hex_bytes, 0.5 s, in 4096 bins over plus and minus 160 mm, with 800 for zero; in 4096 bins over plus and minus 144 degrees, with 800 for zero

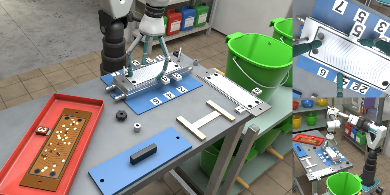R 29 525 788, -8 100 -4, 85 9 53, 97, tips 0 -55 200, 49 26 200, -49 24 200. Base. Camera 587, 4 63 77, 100 -7 0

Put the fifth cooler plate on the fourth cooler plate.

8007E07FD80080080068B8008008007F97E37FF7F48387F8800800800
